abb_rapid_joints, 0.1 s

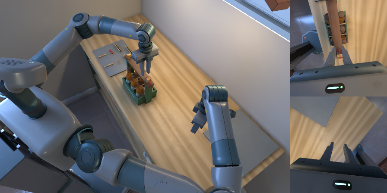R joints 121 79 -103 116 -77 103 -53, 451 -483 258, 0 1 -100, -100 0 0, 42. L joints 103 3 -85 82 -78 97 -32, 579 -99 265, 0 0 -100, 92 -39 0, 24. Torso joints 728. Base. Camera 23 -493 1034, 45 32 -83, 58 -81 0
T_ROB_R: MoveAbsJ [121.3,79.3,-103.0,115.9,-76.9,103.2,-52.5], vmax, fine, tool0;
T_ROB_R: g_MoveTo 42.4;
T_ROB_L: MoveAbsJ [102.6,2.8,-85.2,82.3,-78.4,96.9,-32.0], vmax, fine, tool0;
T_ROB_L: g_MoveTo 24.5;
Set_torso [727.8];
Set_base [0.0,0.0,0.0];

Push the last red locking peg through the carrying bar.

T_ROB_R: MoveAbsJ [121.3,79.2,-103.0,115.9,-76.8,103.2,-52.4], vmax, fine, tool0;
T_ROB_L: MoveAbsJ [103.8,7.0,-84.2,82.5,-77.4,99.0,-35.6], vmax, fine, tool0;
Set_base [0.1,0.1,0.0];
